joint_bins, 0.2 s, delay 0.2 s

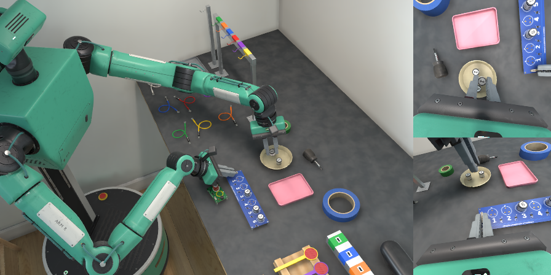R joints 45 19 -60 102 -159 63 35, 655 45 28, 66 42 -62, 54 -84 0, 4. L joints 66 16 -48 62 55 -92 136, 785 130 67, 17 -18 -97, -96 -26 -12, 18. Torso joints 571. Camera 898 -802 1146, -24 65 -73, 97 24 -11

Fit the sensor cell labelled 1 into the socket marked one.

128 128 128 128 128 128 128 0 134 124 120 124 132 121 84 0 128
